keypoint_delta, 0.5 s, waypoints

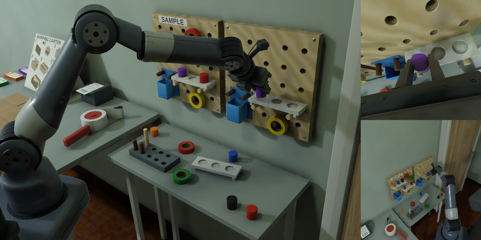R 209 470 1012, 48 71 52, 73 0 -68, 31. Camera 793, -4 48 87, 100 8 0

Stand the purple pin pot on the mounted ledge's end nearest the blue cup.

R508508524522500480477499522
